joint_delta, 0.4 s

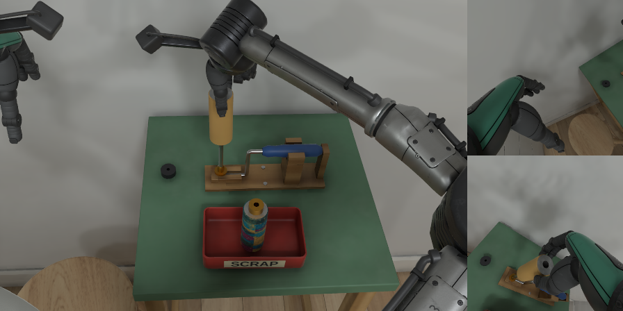R joints 136 57 -115 101 79 -68 54, 599 -263 208, 0 -1 -100, 99 -14 0, 32, tips 15 22 125, 24 70 126, 7 69 125, -10 43 56, -22 41 51. L joints 118 25 -76 99 73 -98 71, 522 7 294, 0 0 -100, -100 0 0, 96, tips 15 12 123, 21 -106 124, 4 -106 125, -13 -107 122, -28 -104 102. Torso joints 184. Base. Camera 47 -195 708, 65 -11 -75, -13 -99 3

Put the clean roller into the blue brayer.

R443514476529431554549485t501515497i499491498m500494498r500499500l501499501
